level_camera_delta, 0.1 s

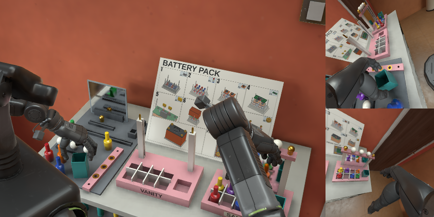R 201 696 711, 0 100 -1, 85 0 53, 96, tips 15 -12 123, 21 106 124, 4 106 125, -13 107 122, -28 104 102. L -289 949 1016, 0 100 0, -100 0 -5, 66, tips 15 -6 124, 23 -87 125, 7 -87 125, -10 -40 66, -21 -39 59. Camera 1039, 0 59 80, 100 1 0

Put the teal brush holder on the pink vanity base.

R500500500 L500517499500500500501t500500500i500500500m500500500l500500500
